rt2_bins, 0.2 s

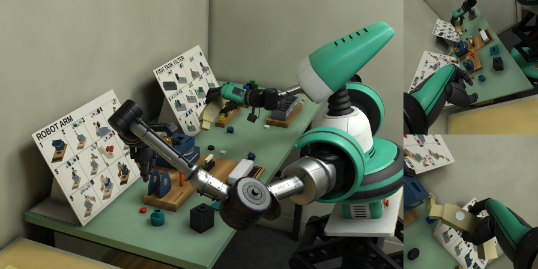R 575 -250 176, 70 -29 -66, 72 25 65, 44, tips 15 17 124, 24 76 125, 7 76 125, -10 43 56, -22 42 51. L 491 410 236, 0 1 -100, -19 98 1, 12, tips 15 -28 124, 15 -66 125, 6 -44 74, -10 -40 66, -22 -39 60. Base. Camera -121 1502 910, 36 -84 -41, -92 -40 2

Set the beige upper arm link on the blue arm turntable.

0 132 136 134 109 118 148 176 128 128 128 128 128 128 128 128 128 128 128 128 128 128 128 128 128 128 128 128 128 223 128 128 128 128 128 128 128 128 128 128 128 128 128 128 128 128 128 128
